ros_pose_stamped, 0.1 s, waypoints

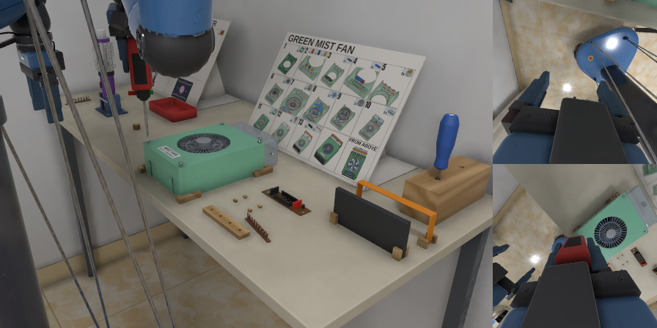R 396 77 247, 24 13 -96, 47 -88 0, 46. L 274 229 167, 0 0 -100, -52 -85 0, 94. Base. Camera -393 -468 451, 84 33 -42, 36 -93 0
right_pose: {position: {x: 0.3959, y: 0.0770, z: 0.2469}, orientation: {x: -0.961, y: -0.241, z: -0.132, w: 0.034}}
right_gripper: {position: 0.0462}
left_pose: {position: {x: 0.2741, y: 0.2291, z: 0.1672}, orientation: {x: 0.963, y: -0.270, z: 0.000, w: 0.001}}
left_gripper: {position: 0.0940}
base: {forward: 0.0000, left: 0.0000, turn_left: 0.000}

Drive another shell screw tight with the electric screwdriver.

right_pose: {position: {x: 0.3958, y: 0.0770, z: 0.2362}, orientation: {x: -0.962, y: -0.241, z: -0.124, w: 0.033}}
right_gripper: {position: 0.0278}
left_pose: {position: {x: 0.2741, y: 0.2289, z: 0.1672}, orientation: {x: 0.962, y: -0.271, z: -0.001, w: -0.001}}
base: {forward: 0.0001, left: -0.0004, turn_left: 0.001}
